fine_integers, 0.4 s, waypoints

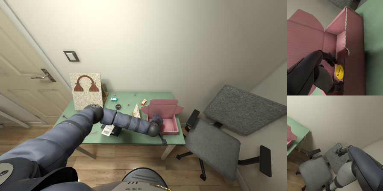R 330 -493 526, 0 0 -100, 100 0 0, 96, tips 15 -12 123, 23 106 124, 6 106 125, -10 40 67, -22 39 60. L 479 -23 33, 30 34 -89, -75 66 0, 53, tips 15 -13 124, 23 -81 125, 7 -81 126, -10 -40 63, -21 -39 57. Base. Head 8 47. Camera 129 10 714, 68 9 -73, 14 -99 0
32987,-49306,52604,-22186,-22216,-15,9600,1509,-1230,12298,2326,10552,12430,588,10632,12533,-965,3968,6659,-2154,3937,5987,47893,-2252,3308,-11204,24585,2635,5291,1527,-1278,12442,2342,-8077,12531,678,-8062,12571,-996,-4008,6316,-2146,-3942,5741,0,0,0,1376,8198

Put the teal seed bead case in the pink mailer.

32975,-49287,52614,-22185,-22220,-9,9600,1492,-1200,12307,2312,10564,12424,594,10632,12533,-965,3970,6647,-2139,3939,5977,46806,-686,10547,-12109,24378,2291,4867,1486,-1467,12434,2340,-7919,12532,625,-7866,12517,-992,-4005,6621,-2145,-3914,5892,-2,0,0,1346,8195
